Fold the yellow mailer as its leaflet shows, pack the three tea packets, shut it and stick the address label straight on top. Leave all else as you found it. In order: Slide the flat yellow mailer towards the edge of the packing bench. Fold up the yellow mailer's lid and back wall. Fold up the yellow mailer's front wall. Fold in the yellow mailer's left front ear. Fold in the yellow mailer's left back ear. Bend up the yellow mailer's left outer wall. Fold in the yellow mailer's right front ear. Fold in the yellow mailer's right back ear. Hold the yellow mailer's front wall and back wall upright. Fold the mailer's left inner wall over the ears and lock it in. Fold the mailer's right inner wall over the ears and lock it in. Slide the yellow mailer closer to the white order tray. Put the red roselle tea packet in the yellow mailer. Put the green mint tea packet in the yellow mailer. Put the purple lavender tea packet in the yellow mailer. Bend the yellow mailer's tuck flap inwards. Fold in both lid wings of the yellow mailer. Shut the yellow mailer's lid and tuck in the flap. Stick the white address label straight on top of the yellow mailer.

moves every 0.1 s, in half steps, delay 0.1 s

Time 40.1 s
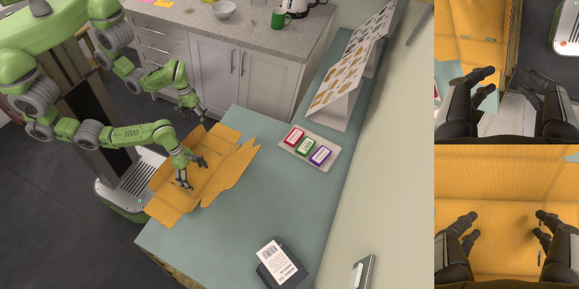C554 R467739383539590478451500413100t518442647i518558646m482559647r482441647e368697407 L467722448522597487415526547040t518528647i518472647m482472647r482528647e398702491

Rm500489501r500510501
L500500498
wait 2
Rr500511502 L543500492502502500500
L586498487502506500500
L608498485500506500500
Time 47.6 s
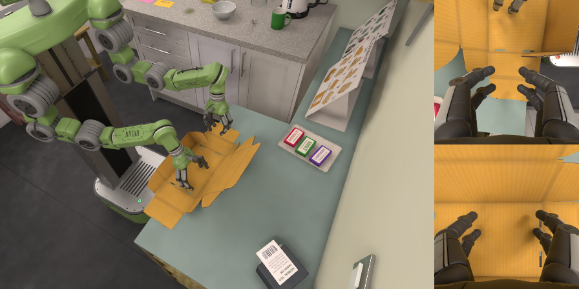C554 R468739383538590478450500413100t518442647i518558646m482558647r482442646e369698407 L493721434498597476414510550040t518528647i518472647m482472647r482528647e429686479

L586562503485500505500
Rr500499500 L583578474481502504500
L573576459484500502500
L534552445488500501500
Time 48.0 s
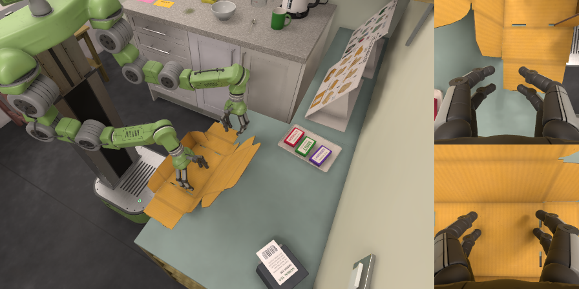C554 R468739383539590478450500413100t518442647i518558646m482558647r482442647e369698407 L511732437494595468414511550040t518528647i518472647m482472647r482528647e443687480

L492524437
L470506441
L467502452
Rm500497501 L465494484
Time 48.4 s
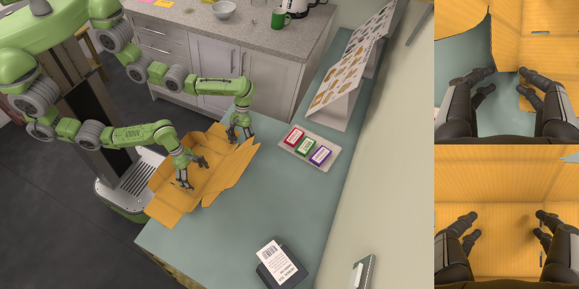C554 R468739383538590478450500413100t518442647i518558646m482559646r482442646e369697407 L513739426494593464414513550040t518528647i518472647m482472647r482526646e446688476

L462486514r500503501
Rr500499501 L457478524e460518518
L454476517e462516514
L451478505r500499500
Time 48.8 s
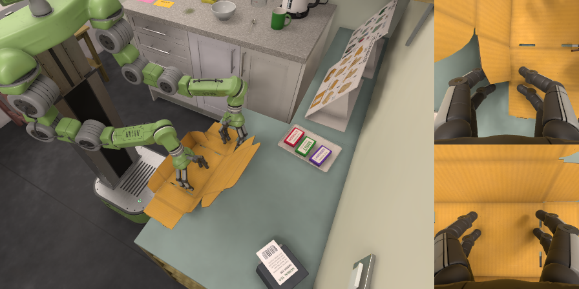C554 R468739383538590478450500413100t518442647i518558646m482558646r482442646e369697407 L506736426494593463414514549041t518528647i518471647m482472647r482528647e439691477

L450480493502500500500r500499500
L452484481504500498500i500503500
L453488471506500497500i500503500
Rm500496502 L458496461508500497500i500503499
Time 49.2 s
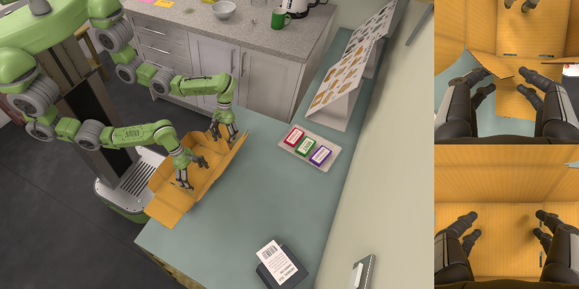C554 R468739383538590478450500413100t518442647i518558646m482558646r482442647e369697407 L496732426496593465414515549041t518528647i518471647m482472647r482528647e431694478

L464502456508500497500
L475508451509500493500
L483514448511500491500
Rr500498500 L493520449509498489500
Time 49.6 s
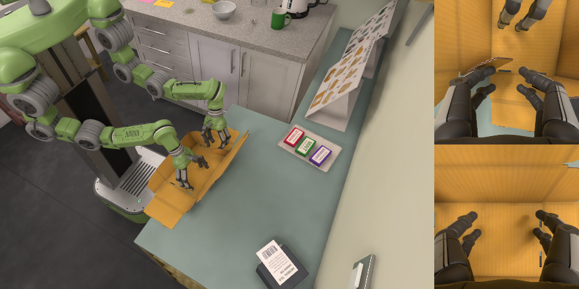C554 R468739383538590478450500413100t518442647i518558646m482558647r482442647e369697407 L488732417500595470414515549039t518528647i518473646m482472647r482528647e426694474

L503522452507498491500i500499500
L503516470505500494500
Rm500497501
L500502500500500498500i500498501
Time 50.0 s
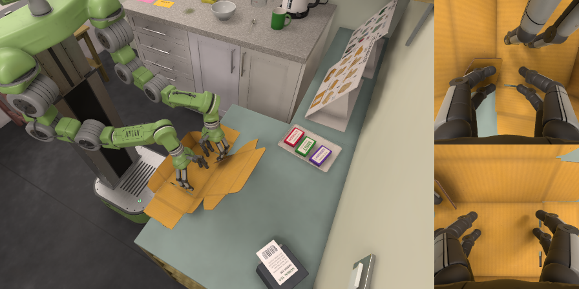C554 R468739383538590478450500413100t518442647i518558646m482558647r482442646e369697407 L488736408505597476415517550038t518528647i518474646m482472647r482528647e426695469

Li500498501
Li500498501
Rr500499501
hold
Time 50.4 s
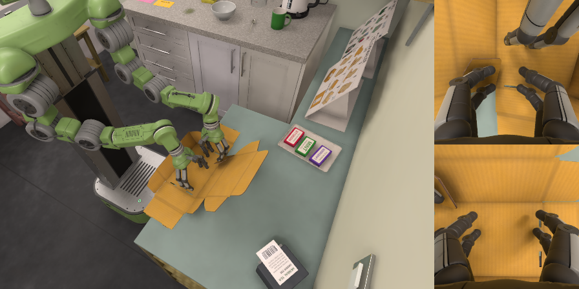C554 R468739383538590478450500413100t518442647i518558646m482558647r482442646e369697407 L488736408506597476415518550039t518528647i518473647m482472647r482528647e425695469

hold
L502500500i500498501
Rm500497500
Li500498500
hold
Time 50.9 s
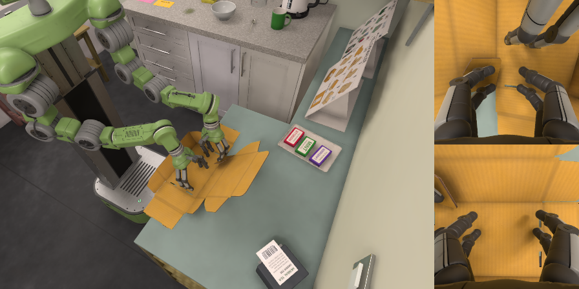C554 R468739383538590478450500413100t518442647i518558646m482558646r482442647e369697407 L488736409506597476415518550040t518528647i518472647m482472647r482528647e425695469

hold
L517468514t500505500i500493500m500495500r500505500
L527436527500500502500t500508500i500489500m500492500r500508500
Rm500497502 L511424545499500506500i500488500
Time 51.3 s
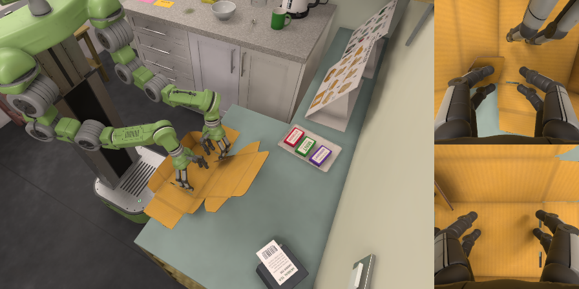C554 R468739383539590479451501413100t518442647i518558646m482558646r482442647e369697407 L490731410506597476415518550045t518530647i518469647m482470647r482530647e426694469

L488438559499496512500i500491500r500505500
L482464558498476520500i500499500
L485488553497452528500i500503500e497482530
Rr500499500 L489500547497440532500i500504500
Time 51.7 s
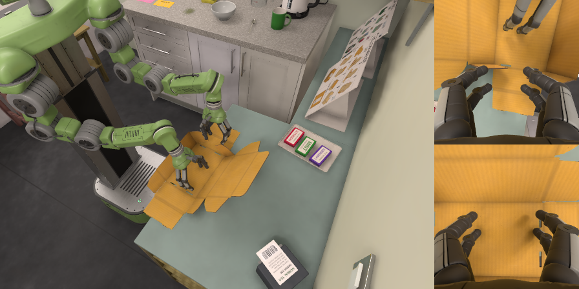C554 R468739383539590478450500413100t518442647i518558646m482558646r482442647e369697407 L488720422499597474409510539059t518536647i518460647m482465647r482536647e427686474

L493502546497438534500
L496502544499438534500
L498500542499436532500e500488524
L502498540499438532500e504502524
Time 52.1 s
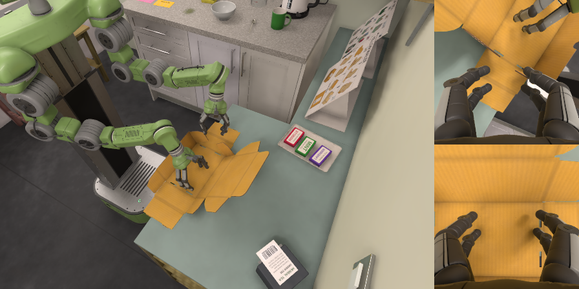C554 R468739383538590478450500413100t518442647i518558646m482558646r482442647e369697407 L487720431489595469401487495056t518536647i518463647m482464647r482536647e426683480

L504500541497438532500e506506525
L506498541497438532500e504504524
L508498541499438532500e504504524
L512498541499438532500e506502525
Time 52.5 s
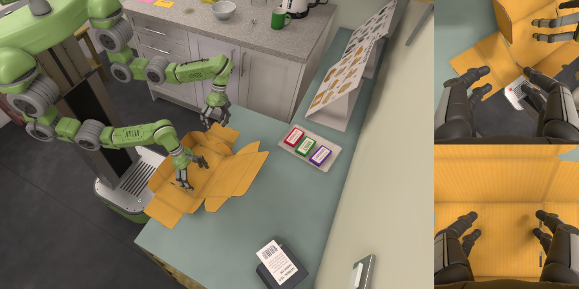C554 R468739383538590478450500413100t518442647i518558646m482558646r482442646e369697407 L487720440484591461419465454056t518536647i518463647m482464647r482536647e426683485

L514502544497440532500e505504527
L507512553491454533500
L499526564484472535500
L492542576476490536500
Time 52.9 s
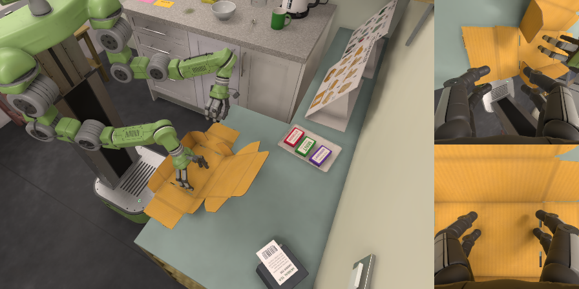C554 R468739383538590478450500413100t518442647i518558646m482558647r482442646e369697407 L489721450479584450451446431056t518536647i518463647m482464647r482536647e427684491

L486556577470502535500e530506543
Re496510502 L484572563473506527500e529526535
L482580536482506516500
Rr500499500 L473566491493504507500
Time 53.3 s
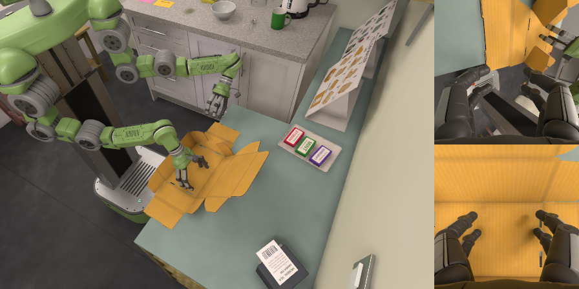C554 R468739383538590478450500413100t518442647i518558646m482559647r482442646e369697407 L486733464462566435466425443056t518536647i518463647m482464647r482536647e432685499

L464542456498500502500
L472500459498494496500
L490460477497488490500
Rm500496502r500499501 L512432477497486488500
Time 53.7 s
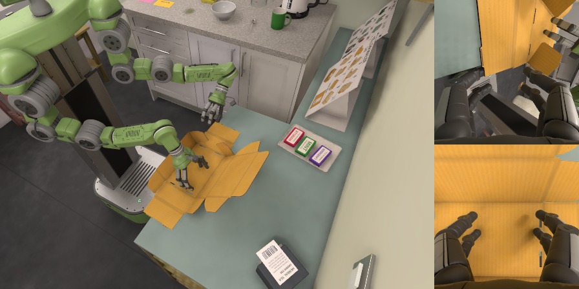C554 R468739383538590478450500413100t518442647i518558646m482558646r482442646e369697407 L480738458464564432467423445056t518536647i518463647m482464647r482536647e427692498

L526422462497488488500
L530420447499488488500i500501500
L525424436499488488500
L518430425497488490500i500502500
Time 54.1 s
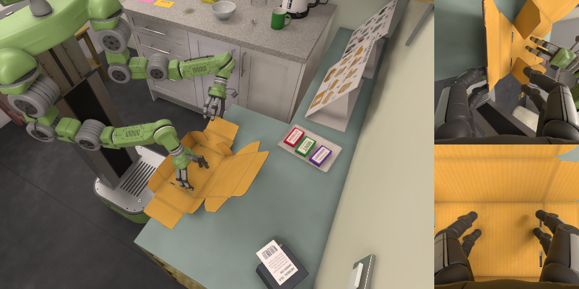C554 R468739383538590478450500413100t518442647i518558646m482559647r482442646e369697407 L485723450476566429465426442057t518536647i518463647m482463647r482536647e424688497

Rm500495501 L512436421497490490500i500502500
L502444422501494492500
L488450422
L472460423502498498500m500502500
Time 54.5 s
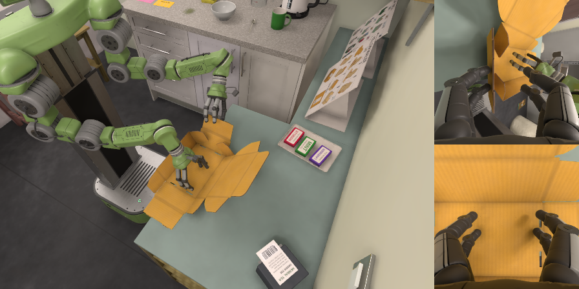C554 R468739383538590478450500413100t518442647i518558646m482558647r482442647e369697407 L487710434484568428464428440056t518536647i518464647m482462647r482536647e423685492

L462470424502498498500m500503500
L455484425502500498500m500503499
L457492429502500498500
Rm500496501 L472498455m500503499
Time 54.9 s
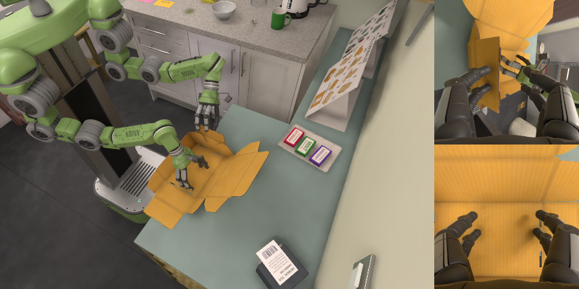C554 R468739383538590478450500413100t518442647i518558646m482558647r482442647e369697407 L479705418486569429463430439056t518536647i518464647m482463647r482536647e420684487

L495500489
L524506537m500503500
L547510575
Rm500496501 L557518592
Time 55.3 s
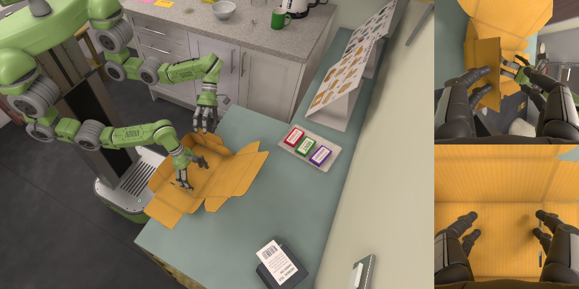C554 R468739383538590478450500413100t518442647i518558646m482558647r482441647e369697407 L480705420486570430463430438055t518536647i518464647m482465646r482536647e419685486

L559524592
L557532592500502500500m500500501
L557534590500504504500m500499501
L559538591497508514500m500498500
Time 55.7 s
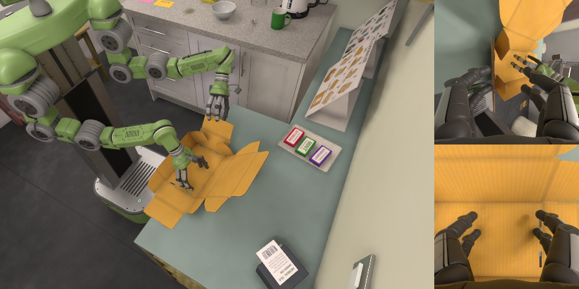C554 R468739383538590478450500413100t518442647i518558646m482558646r482442647e369697407 L492710439485569429463430439055t518536647i518464647m482466647r482536647e425683492

L561540589492514521500
L566538577
Rm500496501r500500501 L566534559498504504500
L541522530502500500500
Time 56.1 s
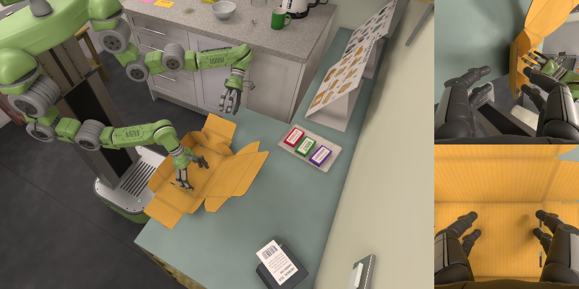C554 R468739383538590478450500413100t518442647i518558646m482558646r482442646e369697407 L505718457472563427467423446055t518536647i518464647m482464647r482536647e443677499

L515508508
hold
hold
Rm500495502
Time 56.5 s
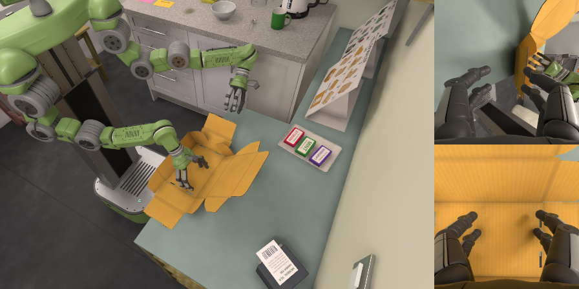C554 R468739383539590478450500413100t518442647i518558646m482558646r482442647e369697407 L508720459472563428467423445055t518536647i518464647m482464646r482536647e449676501

hold
hold
Rr500499500
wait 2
R496498500t500505500i500494500m500493500r500505500 L482468464514496485500t500505500i500494500m500495500r500505500e456520477
R496468500500498500500t500511500i500488500m500488500r500511500 L463438428527490469500t500511500i500489500m500489500r500511500e418526455
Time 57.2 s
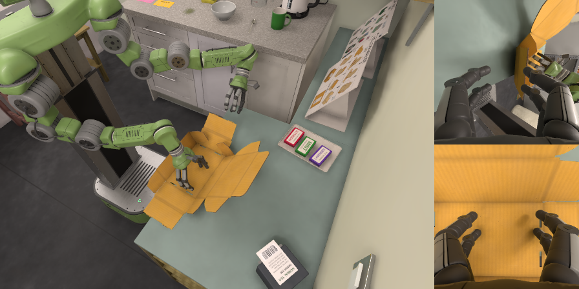C554 R468739383538590478450500413100t518442647i518558646m482558647r482442646e369697407 L508720459473564428467423445055t518536647i518464647m482464646r482536647e449676500

R492442495502492496500t500511500i500487500m500489500r500512500 L447422408536488461500t500516500i500484500m500485500r500516500e405522444
R485430490505484494500t500508500i500487500m500488500r500512500 L441424406536488459500t500517500i500482500m500482500r500518500
R481434488506480497500t500504500i500488500m500488500r500512500 L440450399532492461500
R483436486506478499500t500504500i500488500m500488500r500512500 L441478391530496465500
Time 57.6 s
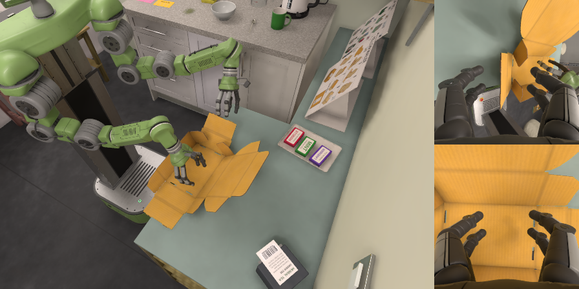C554 R467730382540590482455502411076t518453647i518545646m482546647r482454646e368695406 L501707443496583444456449427086t518552647i518449647m482449647r482551647e431681490

R463456472506464505500t500506500i500488500m500488500r500512500 L443504388527496469500
R434474455503446510500t500508500i500488500m500488500r500512500 L443516388528496467500
R417482445503436512500t500510500i500495500m500495500r500510500e486494484 L441524389528496467500e462550438
R413482447503434512500t500512500i500495500m500495500r500505500 L440530395526498466500e466550436
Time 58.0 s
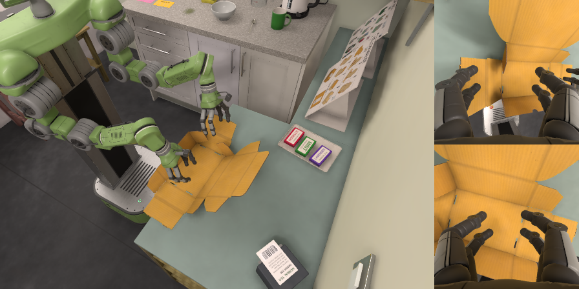C554 R459720377541591496480504402055t518460647i518531646m482532647r482468647e365691403 L490706420520591463449477417099t518557647i518442647m482442647r482557647e419686479

R417488451501432514500t500512500i500497500m500496500r500504500 L450556416519498474500
R420492460498432516500t500508498i500486497m500485496r500513497 L464590444512498485500
R428500477482436514500t500502500i500499500m500498500r500501500 L479614474505500494500
R438506494467440509500t500501500 L489618491
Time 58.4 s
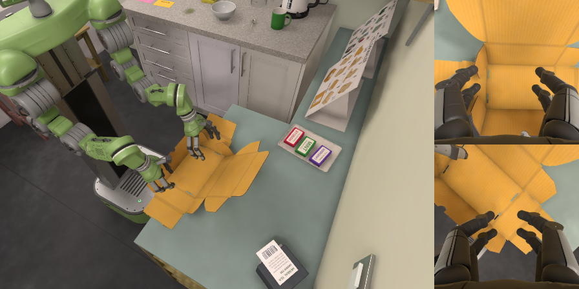C554 R441717367530594514527505404035t518473647i518524646m482524646r482476646e363690397 L480718402537590477449499414099t518557647i518442647m482442647r482558647e412696469

R443512510459440506500 L494594501
R444514516457442506500 L496564504
R444518520457442504500r500499500 L498544502
R446520521459444504500 L500540502
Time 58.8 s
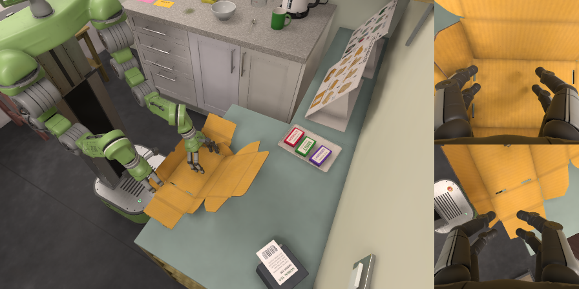C554 R429719367523597499565484426035t518474647i518526646m482525647r482475646e356696402 L478737401537590477448500414099t518557647i518442647m482442647r482558647e408704472

R462514514472462503500 L500528502
R485508507e491526507 Lr500501500e498506502
Lm500501501
R504502498 L502528504
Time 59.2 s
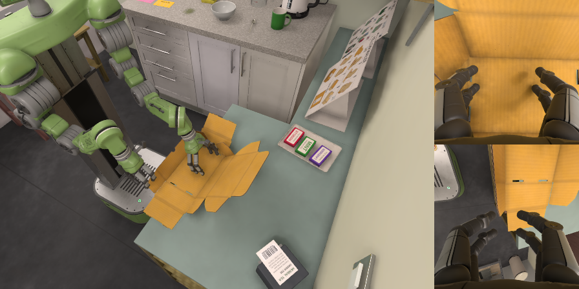C554 R421721370525596486582471451035t518474647i518526646m482525647r482474646e349705407 L478739401538589476448500414099t518557647i518442647m482441646r482557646e408705473

R504502498t500498500i500502500m500503500r500498500 Lm500502501
R506526497505500509500
R513556495511500513500e513494493 Lr500502501
R517570492513500513500e511494493 Lm500502502e498514504
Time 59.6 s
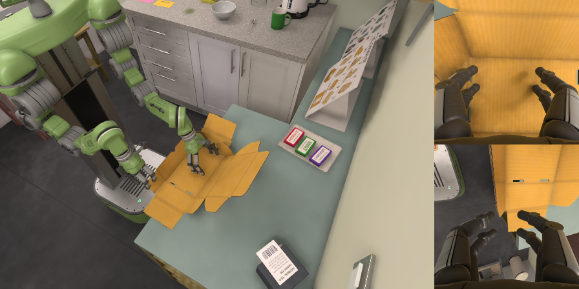C554 R421724369522597487583474450038t518473647i518527646m482527647r482473646e350705406 L478739401538589477448500414099t518558647i518442647m482441646r482558646e408705472

R519568488511500509500
R524544480510498503500 Lm500502502
R533510473510498499500
R541490476512498499500
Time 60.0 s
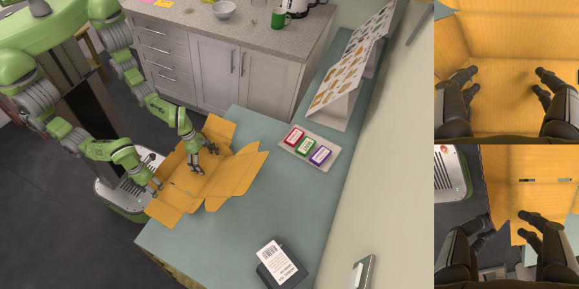C554 R425736367515599496585485449039t518472647i518528646m482528647r482472646e354705404 L478739401538590477448500414099t518558647i518442647m482442646r482558646e408705472

R546482483514500499500
R551480493516500498500
R552482503518498498500
R551486513518498500500
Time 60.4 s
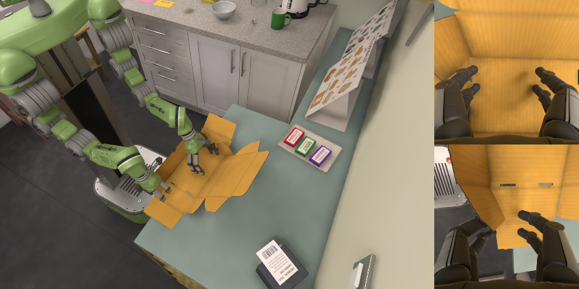C554 R434734364516599506585490448040t518471647i518528646m482528647r482472646e363700397 L478739401538590477448500414099t518558647i518442647m482442647r482558646e408705472

R548490523516500502500
R543498535514500503500 Lr500502501
R536504542514498505500 Lm500503502
R527510547509498509500
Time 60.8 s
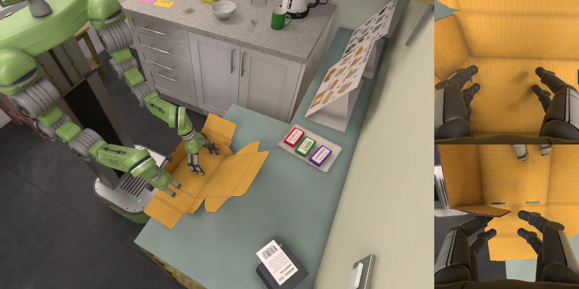C554 R443732369514597518585497448040t518471647i518528646m482528647r482472646e371694394 L478739401538590477448500414099t518558647i518442647m482441647r482558646e408705472

R519514550503498514500t500502500 Lm500503501
R507520551498500516500 Lr500503500
R499522548496500516500
R497518532499500510500t500499500
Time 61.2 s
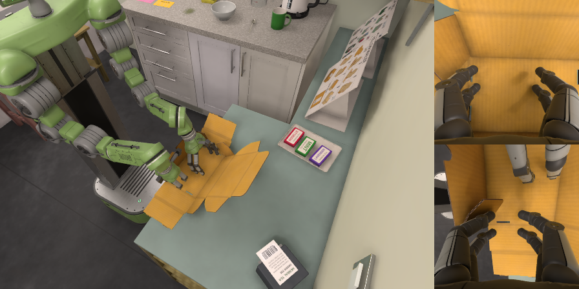C554 R447734379505598521586507449038t518474646i518528646m482528647r482472646e376691396 L478739401538590477448500414099t518558647i518442647m482442647r482558647e408705472

R499504510
R498468484500500498500t501498500
R494434463497500492500
R501420448490502479500t500498500
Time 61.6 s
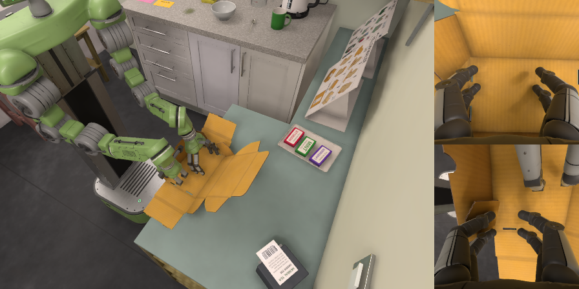C554 R446734382501598520586510449038t518473646i518528646m482528647r482472646e376690397 L478739401538590477448500414099t518558647i518442647m482442646r482558647e408705472

R513428437487504467500
R506458422489502473500e490520479 Lm500502501r500502500e495508506
R489490410e497508468
R480510403e502498460
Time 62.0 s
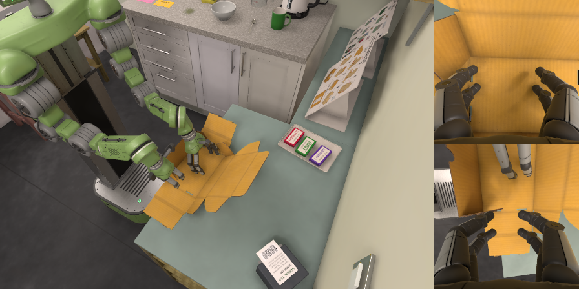C554 R447720369519597513585490448040t518472646i518528646m482528647r482472646e373689394 L478739401538590477448500414099t518558647i518442647m482442646r482558647e408705472

R480514401e506498456 Le495506506
R491524407502500498500
R509534414504500496500 Lm500502502r500502501
R533550431507500493500
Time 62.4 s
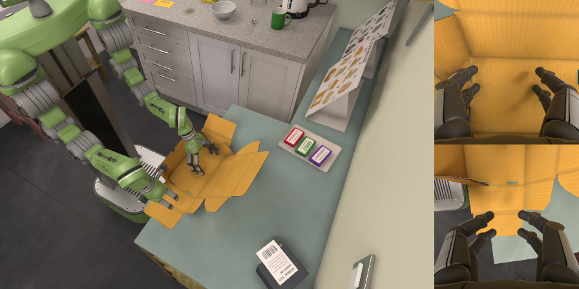C554 R443723349520597514585489448040t518471646i518528646m482528647r482472646e374689385 L478739401538590477448500414099t518558647i518442647m482442646r482558646e408705472

R554562447507500491500
R565568456507500489500
R564564462509502489500t500501500
R559546496505502490500
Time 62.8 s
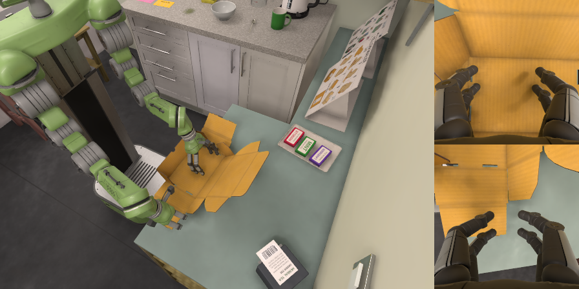C554 R453734336525595520584488448040t518471646i518528646m482528647r482472646e381691374 L478739401538590477448500414099t518558647i518442647m482442647r482558647e408705472

R551524533
R541510554498500498500 Lm500503501r500503500
R531506555r500497501
R502500542r500496502
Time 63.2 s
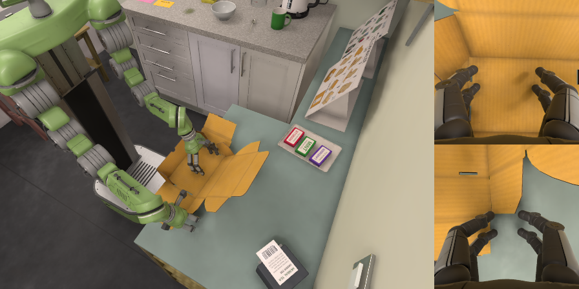C554 R463739339529593522584486447039t518472646i518528646m482528647r482475645e386692374 L478739401538590477448500414099t518558647i518442647m482442647r482557647e408705472

R471490531
R459480530r500494502 Lm500502501
R464474535e471512525
R478472540r500499500e477506524
